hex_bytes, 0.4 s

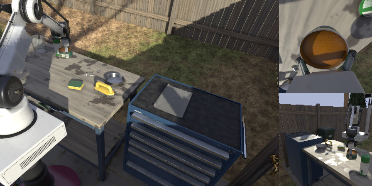R -571 696 1370, 0 100 0, -28 0 96, 105. Base. Camera 1669, 7 61 79, 99 -11 0

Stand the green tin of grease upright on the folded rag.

4B856068C8008008005A4800800800
